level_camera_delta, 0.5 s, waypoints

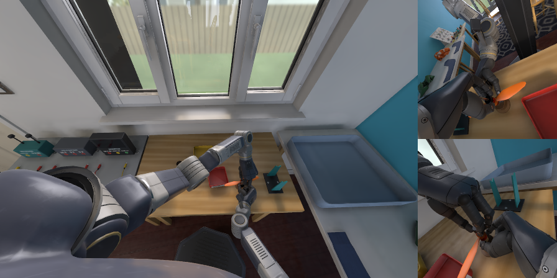R 180 745 289, -24 53 82, 96 0 28, 4, tips 16 33 124, 16 59 125, 7 45 63, -10 43 56, -22 42 51. L 176 700 296, 1 100 -1, -28 1 96, 16, tips 16 -30 124, 24 -59 125, 6 -63 126, -10 -43 56, -22 -41 51. Base. Camera 787, 0 78 63, 100 0 0

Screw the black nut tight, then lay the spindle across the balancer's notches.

R499500500500500500496t503532486i507467482r500500500l500500500 L500501500500418501513t499505500i500491500m500494500r500502504l501501504 B500500500
